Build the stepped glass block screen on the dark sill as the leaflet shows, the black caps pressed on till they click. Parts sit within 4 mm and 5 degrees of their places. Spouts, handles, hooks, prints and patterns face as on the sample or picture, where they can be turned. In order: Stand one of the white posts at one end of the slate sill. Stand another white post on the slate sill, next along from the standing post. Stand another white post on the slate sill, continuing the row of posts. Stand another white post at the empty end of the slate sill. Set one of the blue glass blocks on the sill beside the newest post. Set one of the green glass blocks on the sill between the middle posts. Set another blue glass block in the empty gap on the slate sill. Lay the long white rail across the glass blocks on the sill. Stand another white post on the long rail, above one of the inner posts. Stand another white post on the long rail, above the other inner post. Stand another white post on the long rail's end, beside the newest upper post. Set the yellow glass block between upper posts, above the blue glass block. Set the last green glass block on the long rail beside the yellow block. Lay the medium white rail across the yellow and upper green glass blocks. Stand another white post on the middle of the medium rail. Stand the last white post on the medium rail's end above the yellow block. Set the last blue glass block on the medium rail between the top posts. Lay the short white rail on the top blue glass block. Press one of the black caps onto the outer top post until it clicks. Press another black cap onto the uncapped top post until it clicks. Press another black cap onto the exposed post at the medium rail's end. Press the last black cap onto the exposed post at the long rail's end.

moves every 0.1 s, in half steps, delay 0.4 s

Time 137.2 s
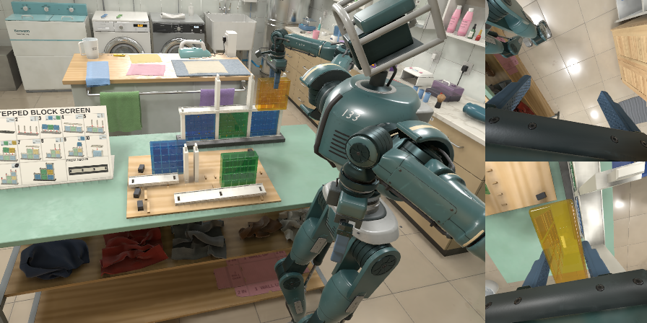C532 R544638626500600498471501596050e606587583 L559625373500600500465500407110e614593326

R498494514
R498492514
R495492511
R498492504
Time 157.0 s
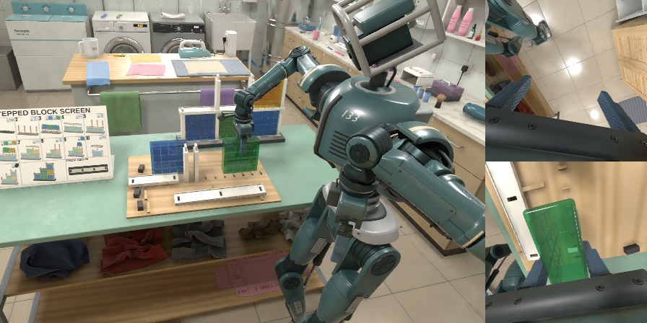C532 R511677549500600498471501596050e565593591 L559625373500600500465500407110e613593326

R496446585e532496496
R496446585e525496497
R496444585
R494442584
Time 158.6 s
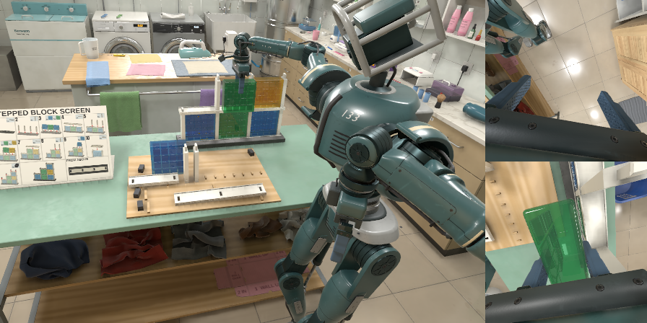C532 R505641614500600499471501596050e577589591 L559625373500600500465500407110e613593326

hold
R502490496
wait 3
R497502510
R494512519
R493510525
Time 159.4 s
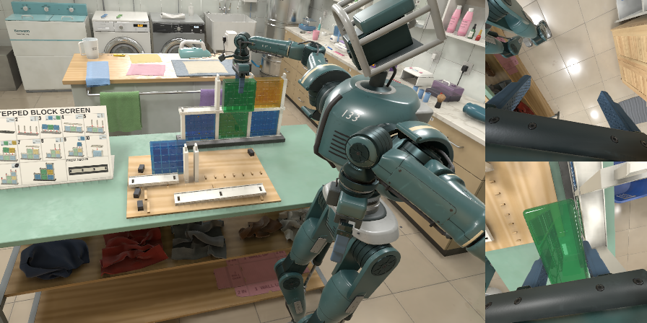C532 R505641614500600499471501596050e577589591 L559625373500600500465500407110e613593326

R495502524
R496496518
R497494512
R497492512
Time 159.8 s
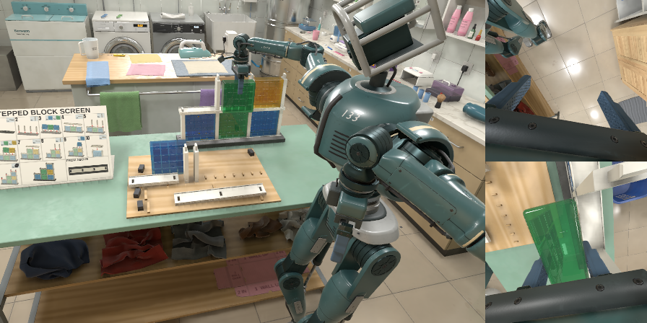C532 R504644617500600499471501596050e576589591 L559625373500600500464500407110e613593326

R498492511
R499492506
hold
hold
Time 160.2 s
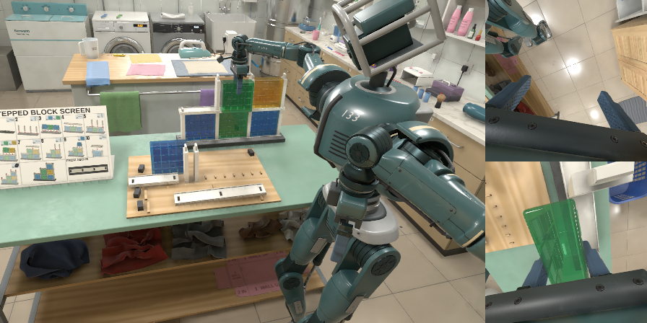C532 R503645621500600499471501596050e572590591 L559625373500600500465500407110e613593326

hold
R499490508
R495490521
R493492528
R493492530
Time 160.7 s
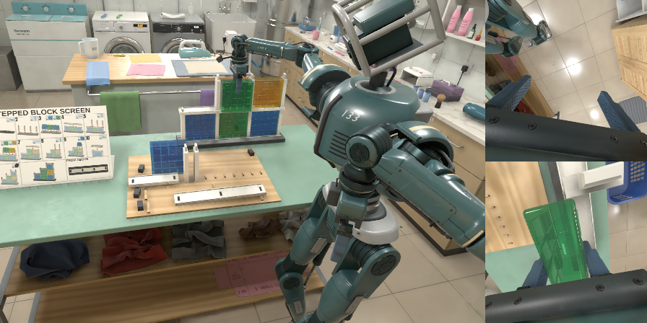C532 R502645623500600499471501596050e571590591 L559625373500600500465500407110e613593326

R494492529
R494492522
R495492514
R499492508
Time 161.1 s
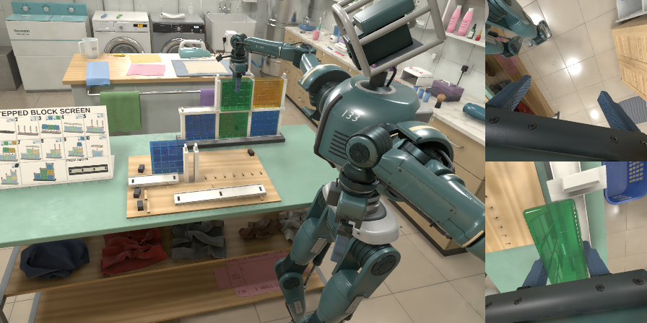C532 R501644627500600499471501596050e568591591 L559625373500600500465500407110e613593326

R501496502
R502500499
R502502499
R502502499
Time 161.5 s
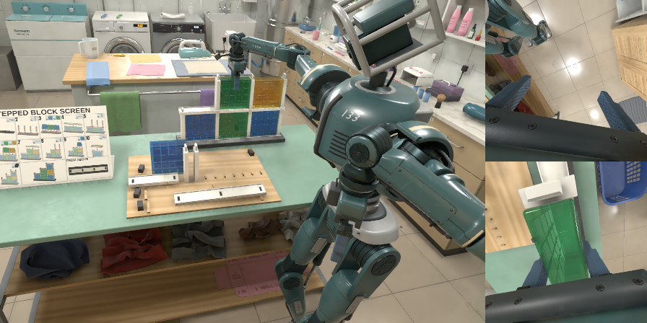C532 R499644632500600499471500596050e562592590 L559625373500600500465500407110e613593326

hold
hold
hold
R500492500
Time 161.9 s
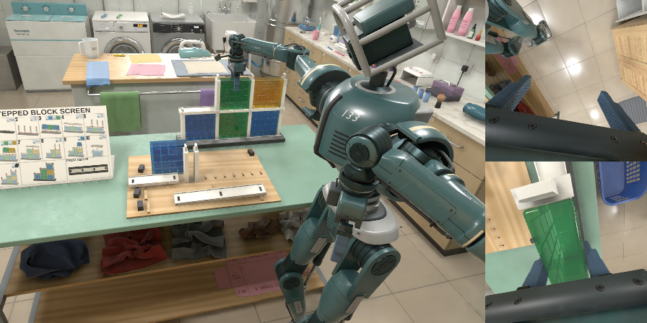C532 R499646633500600500471500596050e562592590 L559625373500600500465500407110e613593326

hold
hold
hold
R502500499500500500522
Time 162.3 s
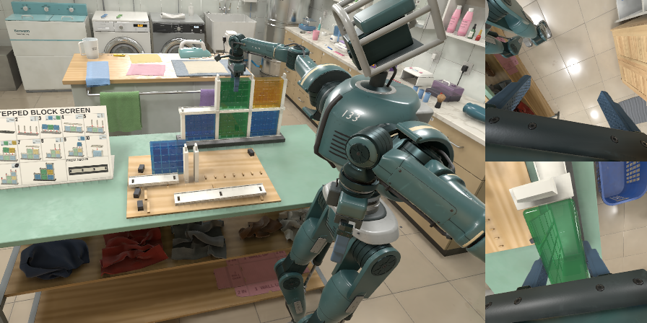C532 R499646633500600500471500596050e562592590 L559625373500600500465500407110e613593326

hold
R502502496
R500504497
hold
hold
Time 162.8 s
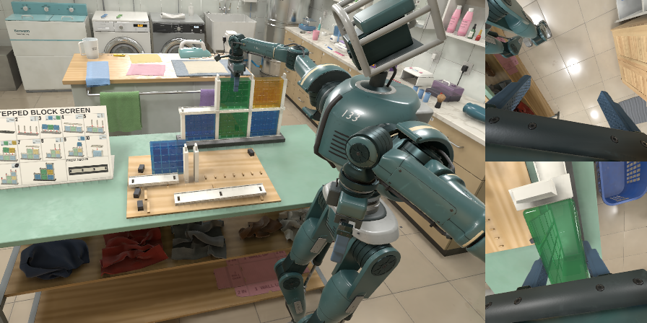C532 R499646633500600499471500596051e561593590 L559625373500600500465500406110e613593326

R500498500
R500480500
R500458500
R500438500
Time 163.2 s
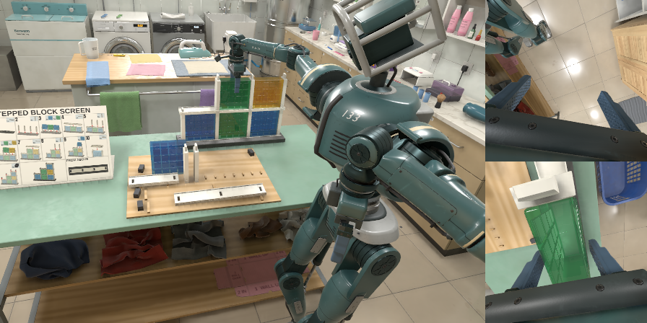C532 R499647632500600499471500596072e562592590 L559625373500600500465500407110e613593326

R499426498
R500436493
R499454486
R496470468
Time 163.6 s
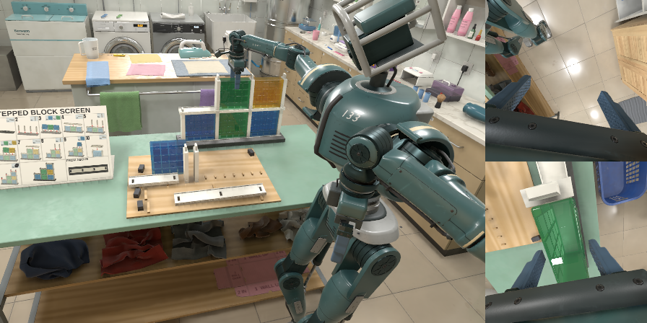C532 R499640633500600500471500596072e562592590 L559625373500600500465500407110e613593326

R493482450
R491498427501500502500
R489512407500500503496e545496504
R487526398498500504500e541500502
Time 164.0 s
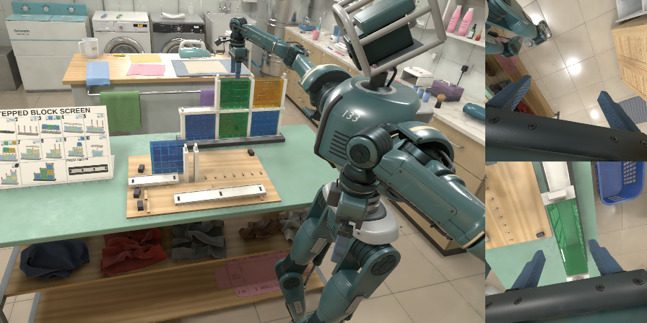C532 R499628630499600500471500596072e560592590 L559625373500600500465500407110e613593326

R487536395499500506500e536498501
R490544398499502506500
R488548399499502506500
R488552399499500506500
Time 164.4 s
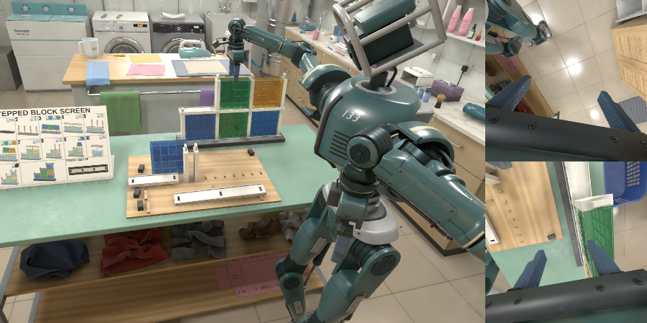C532 R498628616499600501471499596068e568590591 L559625373500600500465500407110e613593326

R490554405499500506500
R492558409499500506500
R492562409499500506500
R492566409498500507500e484510502
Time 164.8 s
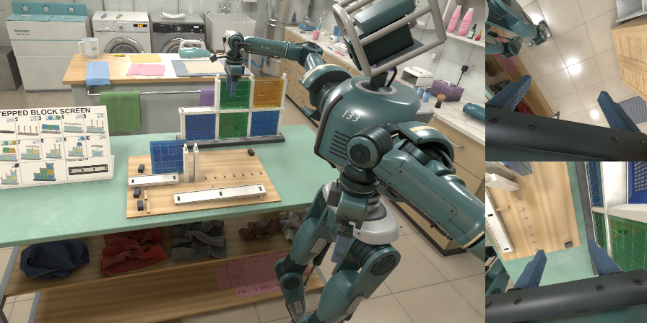C532 R496638591494600501472498596068e574590591 L559625373500600500465500407110e613593326

R494568410499500508500
R494566415500500507500
R496570416499500506500
R494570418500500507500
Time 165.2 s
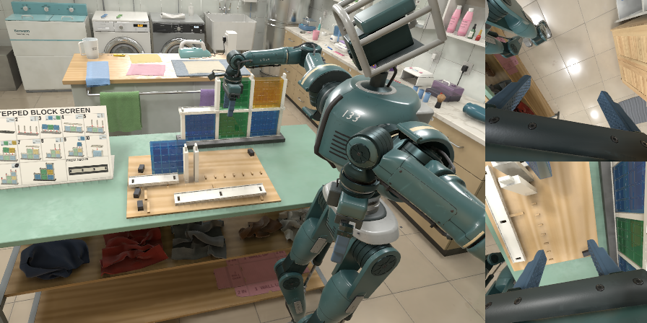C532 R495649573491600500472497596068e573589591 L559625373500600500465500407110e613593326

R497572418500500507500
R498574417499500506500
R497574418501500504500
R497574418502500506500
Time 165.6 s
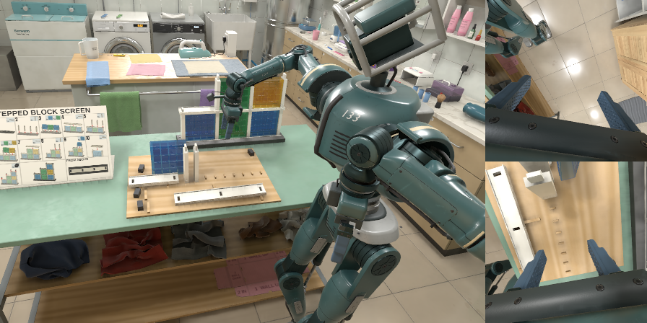C532 R494666551485599500472496596068e566592591 L559625373500600500465500407110e613593326

R496572421500500507500
R498570422
R498568427500502503500
R498556440501502504500e444544461
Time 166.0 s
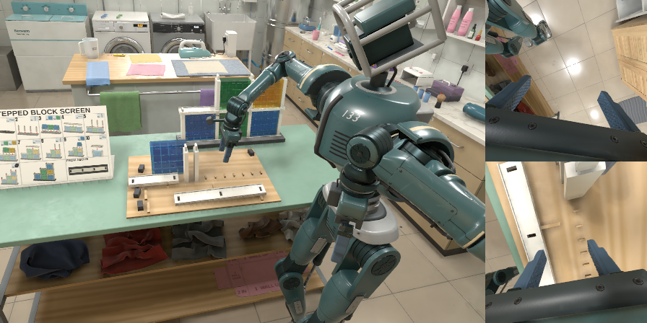C532 R494682533481598501472494596068e551598588 L559625373500600500465500407110e613593326

R498538457
R498520474
hold
hold
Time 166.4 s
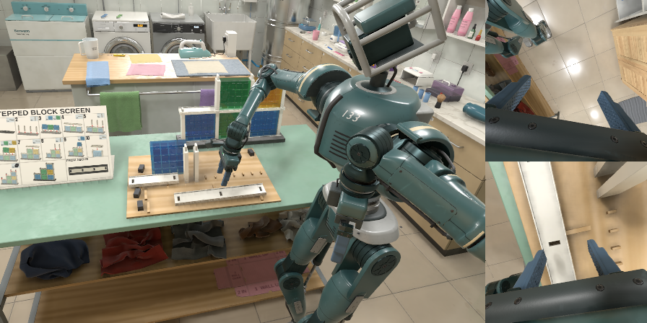C532 R494695518478597501473493596068e536610580 L559625373500600500465500407110e613593326

hold
hold
hold
hold
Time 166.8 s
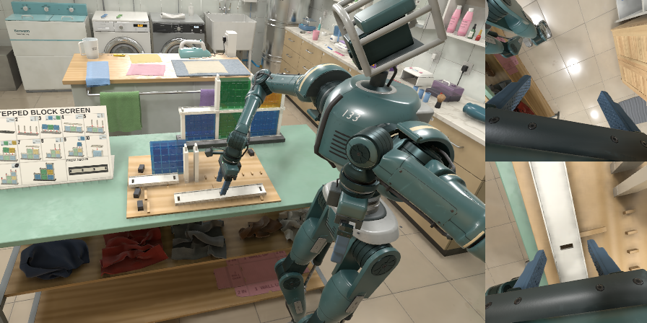C532 R494701512476597501473492596068e530615576 L559625373500600500464500407110e613593326

R500502503
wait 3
R500512500
R500526500
R500536500
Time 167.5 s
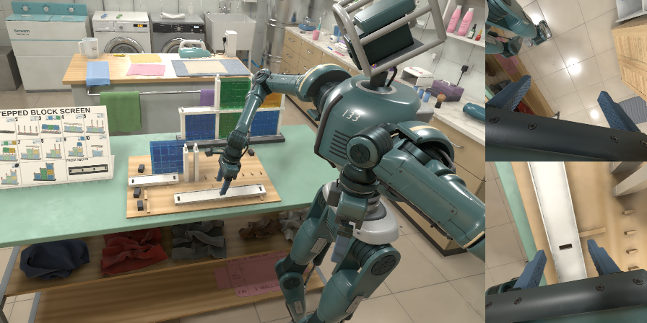C532 R494701513476597501473492596068e531615576 L559625373500600500465500407110e614593326

R500538500
R500532500
R500524500498500501460
R502514499498498501460
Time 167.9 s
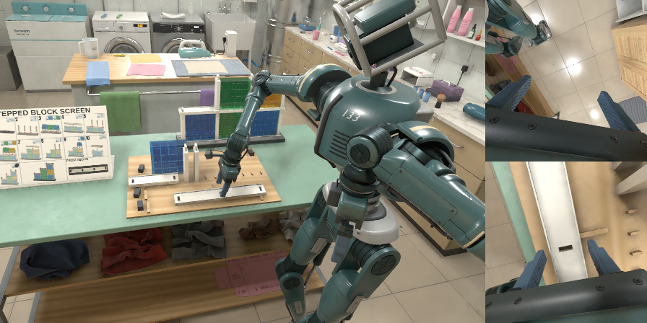C532 R494703513476597501473492596068e530616575 L559625373500600500465500407110e614593326

R500506500500500500460
R500502500500500500460
R500502500500500500490
R501502502500500500490
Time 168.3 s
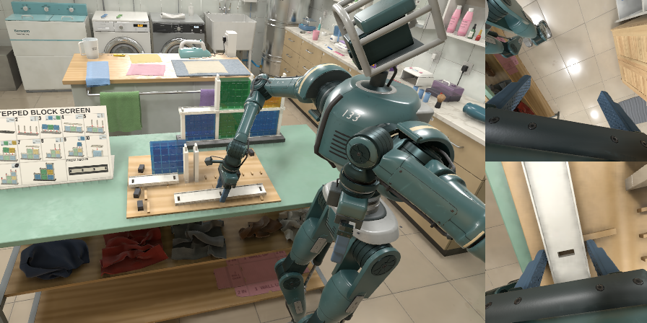C532 R494711512476597500473493596061e529619574 L559625373500600500465500407110e613593326

R500502500500500500490
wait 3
R500480503
R500454503
R499428498
R500414500
R502412509
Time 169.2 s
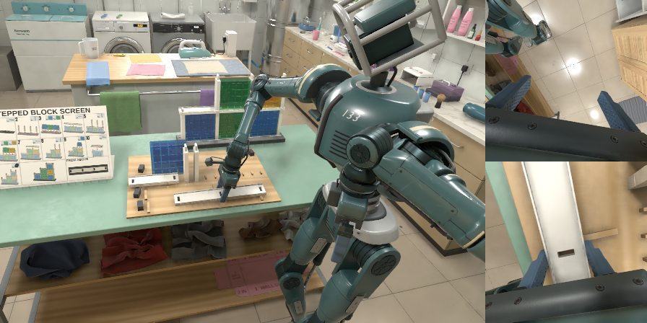C532 R494711512476597500473493596058e529619573 L559625373500600500465500407110e614593326

R504414519
R510416537
R515414554
R519418566497500500500
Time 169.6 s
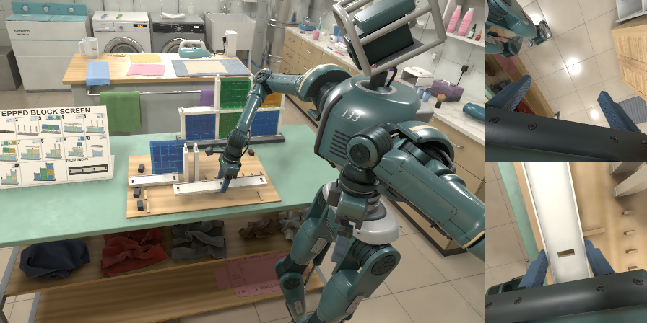C532 R494700512476597500473493596058e532614577 L559625373500600500465500407110e613593326

R520422575
R520428577e605454527
R520432582500498500500e606464516
R522434583
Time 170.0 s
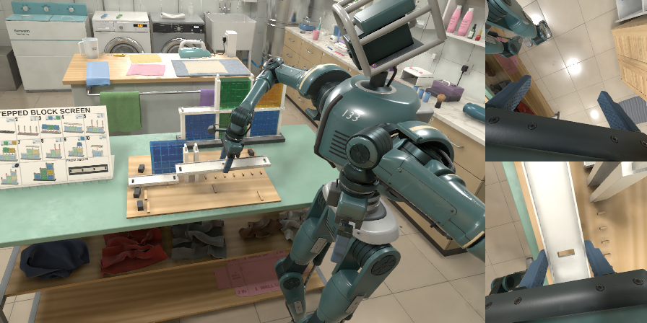C532 R496679520476597500473493596058e542603584 L559625373500600500465500407110e613593326

R522436588497500500500
R522440588
R522440588
R524442589500500500500
